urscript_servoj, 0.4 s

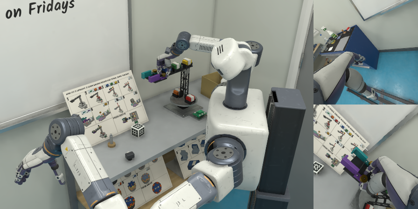R joints 60 113 -54 106 86 -61 29, 389 -613 294, 0 1 -100, 88 -47 -1, 14, tips 16 27 125, 15 67 125, 7 45 69, -10 41 62, -21 41 56. L joints 80 55 -52 100 65 -91 36, 599 309 332, 0 0 -100, -100 0 0, 96, tips 15 12 123, 21 -106 124, 4 -106 125, -13 -107 122, -28 -104 102. Torso joints 631. Base. Camera 121 1047 1039, 16 -86 -48, -98 -19 1
servoj([1.0460, 1.9754, -0.9445, 1.8550, 1.5096, -1.0706, 0.5119]) # right
rq_move(217) # right
set_thumb([0.016, 0.027, 0.125]) # right
set_index([0.015, 0.067, 0.125]) # right
set_middle([0.007, 0.045, 0.069]) # right
set_ring([-0.010, 0.041, 0.062]) # right
set_little([-0.021, 0.041, 0.056]) # right
servoj([1.3959, 0.9669, -0.9143, 1.7407, 1.1377, -1.5810, 0.6221]) # left
rq_move(0) # left
set_thumb([0.015, 0.012, 0.123]) # left
set_index([0.021, -0.106, 0.124]) # left
set_middle([0.004, -0.106, 0.125]) # left
set_ring([-0.013, -0.107, 0.122]) # left
set_little([-0.028, -0.104, 0.102]) # left
set_torso([0.631])
set_base([0.000, 0.000, 0.0000])

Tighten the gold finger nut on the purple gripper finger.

rq_move(242) # right
set_thumb([-0.001, 0.034, 0.125]) # right
set_index([0.032, 0.059, 0.125]) # right
set_middle([0.007, 0.045, 0.068]) # right
set_little([-0.021, 0.041, 0.057]) # right
set_base([0.000, 0.000, 0.0001])
